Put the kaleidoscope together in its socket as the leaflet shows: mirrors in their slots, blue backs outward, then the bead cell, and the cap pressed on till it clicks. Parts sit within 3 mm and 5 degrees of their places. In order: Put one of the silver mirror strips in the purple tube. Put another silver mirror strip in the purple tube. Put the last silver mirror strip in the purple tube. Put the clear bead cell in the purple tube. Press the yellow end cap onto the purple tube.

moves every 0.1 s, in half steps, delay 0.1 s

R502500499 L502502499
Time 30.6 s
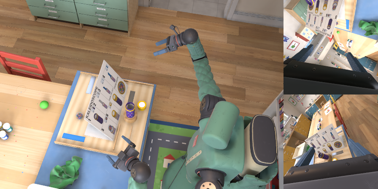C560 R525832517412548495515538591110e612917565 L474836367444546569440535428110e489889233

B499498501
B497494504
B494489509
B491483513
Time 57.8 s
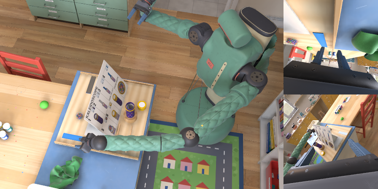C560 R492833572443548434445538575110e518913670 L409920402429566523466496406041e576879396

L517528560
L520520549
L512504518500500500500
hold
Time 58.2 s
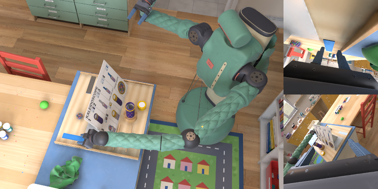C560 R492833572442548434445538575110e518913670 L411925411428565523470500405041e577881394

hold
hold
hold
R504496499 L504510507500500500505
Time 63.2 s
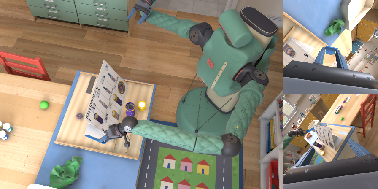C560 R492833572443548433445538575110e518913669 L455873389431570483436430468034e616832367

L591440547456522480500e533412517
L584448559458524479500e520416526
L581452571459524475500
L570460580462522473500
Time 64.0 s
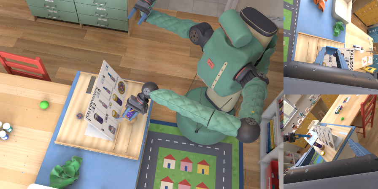C560 R492833572443548433445538575110e518913669 L485854415443573462418451528034e627801375

L512498613467524467500
L499504614470524463500
L489510607472524464500
L484510591477522469500e417474596
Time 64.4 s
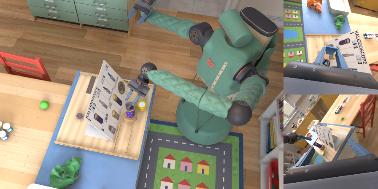C560 R492833572442548434445538575110e518913669 L489853441454575452418485555034e614789391

L485510564485516479500e434484578
L493504533493510488500
hold
L502500499
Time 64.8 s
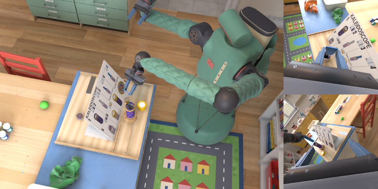C560 R492833572443548433445538575110e518913669 L485855455461576448424506565034e604786404

L502500499
hold
hold
L501500498
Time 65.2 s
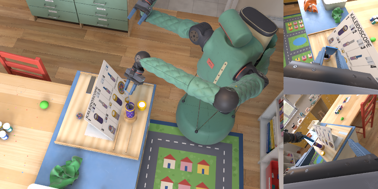C560 R492833572442548434445538575110e518913669 L485855455461576448425506565034e603786404

hold
hold
hold
L523508498500498500500
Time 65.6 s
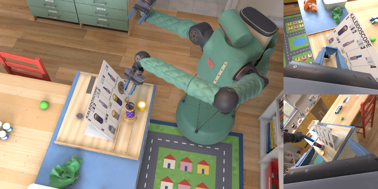C560 R492833572443548434445538575110e518913669 L485855455461576448425506565034e603786404

L542518499
L537524499
L520526503
L507526504
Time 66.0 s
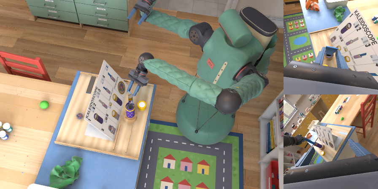C560 R492833572442548433445538575110e518913669 L491859455462576448424506565034e605786402

L505526505
L505522503
L504520499499500502500
L502518499
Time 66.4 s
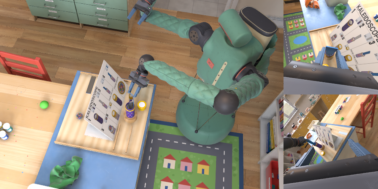C560 R492833572443548433445538575110e518913669 L492864457462576448424506565034e604788402

L502518499
L502518499
L502516499
L502510499
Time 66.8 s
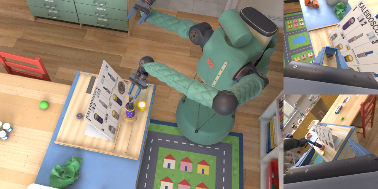C560 R492833572443548433445538575110e518913669 L492868456461576448424506565034e603789401

hold
hold
hold
L502518501
L502538501e470510519
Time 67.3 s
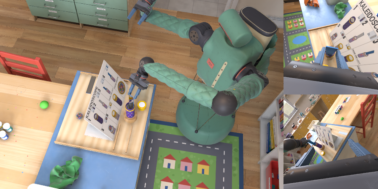C560 R492833572443548433445538575110e518913669 L492869456461576448424506565034e602790401

L502548499
L502546499
L503548497
L502546499
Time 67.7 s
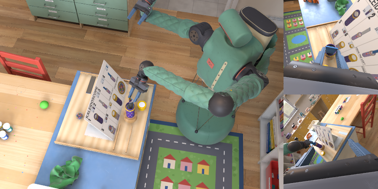C560 R492833572443548433445538575110e518913669 L492879456461576448424506565034e599793401

L502548499
L502544499
L502532499
L502518499500500500510
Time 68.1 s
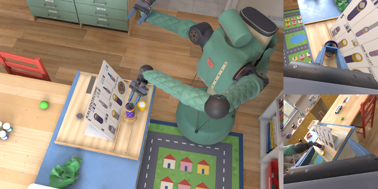C560 R492833572443548434445538575110e518913669 L492889456461576448424506565034e596798401

hold
hold
L502498501
hold
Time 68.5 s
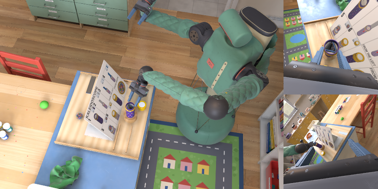C560 R492833572443548433445538575110e518913669 L492890456461576448424506565044e595799401

hold
hold
R483502487502496501460 L502474499
R460508473506492502460 L506450493e506474516
R436520458508486502460 L518434470e531466500
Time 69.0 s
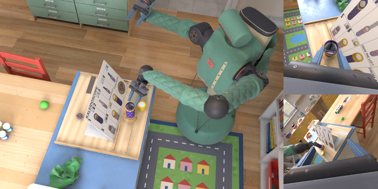C560 R490833571443548433444537574104e518913669 L491889456462576448424506565044e595798401

R424532451509482504472 L536434441e551470478
R417542447511480505500 L546440419e566476461
R420546450511482505500 L550452414e566482460
R421554452509482504500 L550462412e566490460
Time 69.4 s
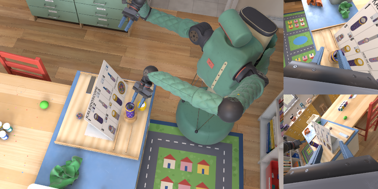C560 R473841561451552430434530569055e518911670 L499874444461576448424506565044e609792394

R421558452509482506500 L551468410e569494458
R421564452511480507500 L554474405e573498457
R427564456511480507500 L553478407e570502461
R431568457509482504500 L553484407e570506463
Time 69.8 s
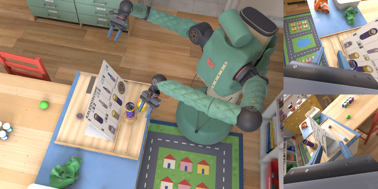C560 R456854551460556428424523560055e517910670 L509868425461576448424506565044e627791382

R432572459509482504500 L554486405e569508466
R436576460509480506500 L553490407
R440580461509480506500 L553494407
R443584464509482506500e491536473 L554498405
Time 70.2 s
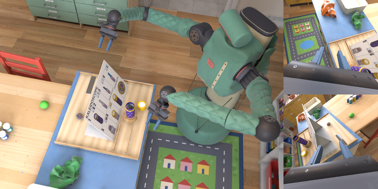C560 R442870543468560426415516550055e515909668 L520866405461576448424506565044e646794372

R445588465509482506500 L555502403
R450590468509480506500 L553508407e566522476
R454594471509480506500 L553514408e564522477
R459598475509482506500 L545518425e548522484
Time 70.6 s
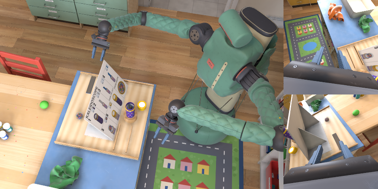C560 R431886537475563426409510540055e511915661 L529866387461576448424506565044e664801364

R462596478509482506500 L533520447
R468602481509480506500 L518512472
R474602483507480506500 L507504489
R481586487505484505500e508538479
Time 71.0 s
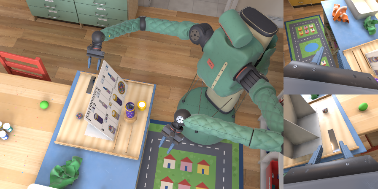C560 R422910531484567427403503525055e510922655 L536870375461576448424506565044e675806360

R488566491505490505500e508532484
R495556488
R500548485501498502500
R501530490
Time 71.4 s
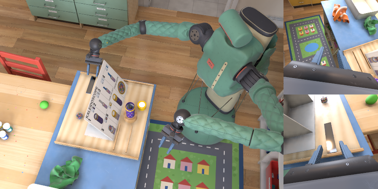C560 R420923529487568428402500518055e511929650 L536870375461576448424506565044e675806360

hold
hold
hold
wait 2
R504496499
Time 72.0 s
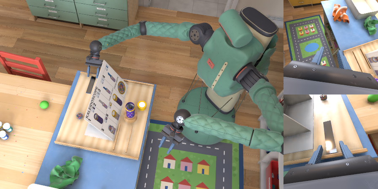C560 R419927528487568428402500518055e511930650 L536870375461576448424506565044e675806360

hold
hold
hold
R504502499
R504508499500502500500
